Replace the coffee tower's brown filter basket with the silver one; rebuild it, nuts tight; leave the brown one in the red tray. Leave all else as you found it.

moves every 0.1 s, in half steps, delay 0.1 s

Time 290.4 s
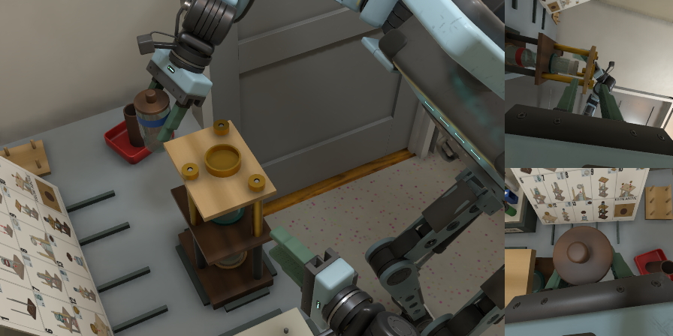C549 R458701454452579463438499579056e506665548 L509697391437500578501400501036e612715319

R532408488e496484482
R539410479e494478475
R546418465500498500500e490474461
R552432452e486476449
R556444441e485474438
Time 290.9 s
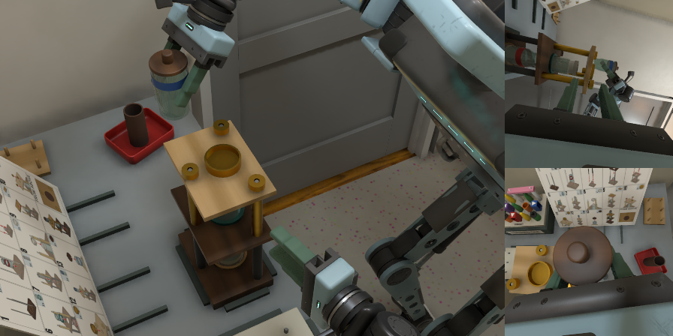C549 R468679447452579462438500578056e505661543 L509697391437500578500400501036e612715319

R559456433
R562470428
R562484430
R550502441e489496439
R534520457
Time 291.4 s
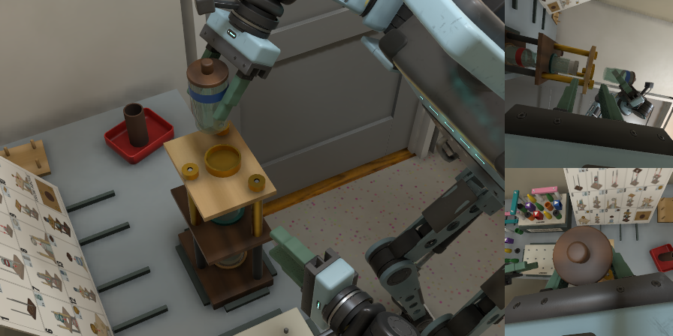C549 R486671428452579462438500578056e501653521 L509697391437500578501400501036e612715319

R517534476
R507536492
R502524501
hold
hold
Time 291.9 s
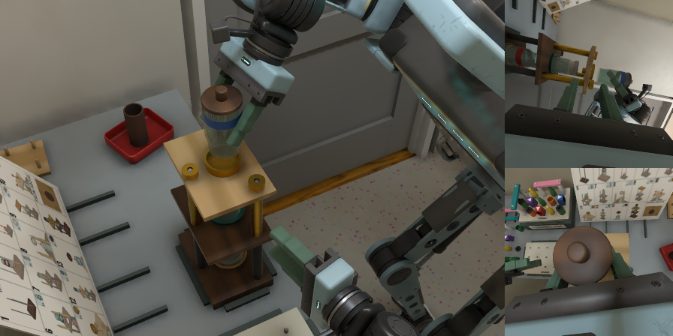C549 R488678425452579462438500578056e500656518 L509697391437500578500400501036e612715319

hold
R500500500
R498504499
R499508497
R499510497
R498510499
R498508499
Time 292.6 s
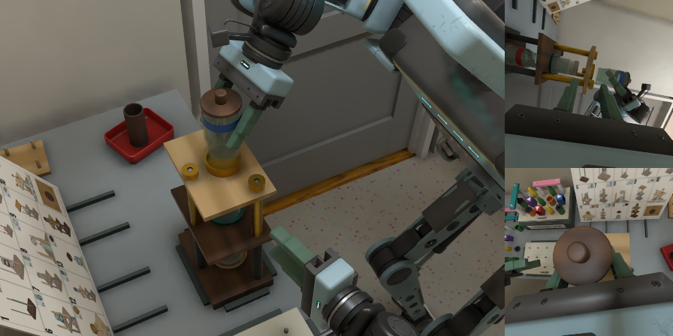C549 R488680424452579462438500578056e499657518 L509697391437500578500400501036e612715319

R498508499
R498510499
R498510499
R500508500
R500508500
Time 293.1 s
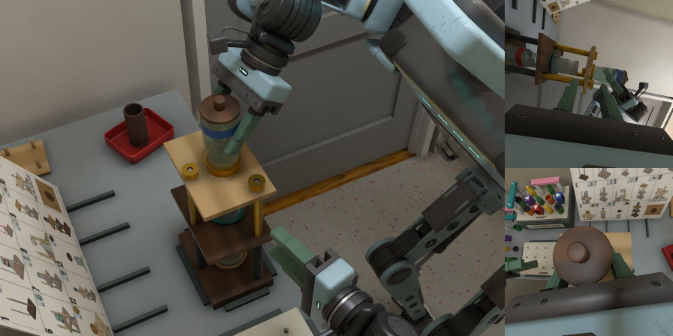C549 R488682424452579462438500578056e499658518 L509697391437500578500400501036e612715319

R500510500
R500510500
R500510500
R500506500
R500502500
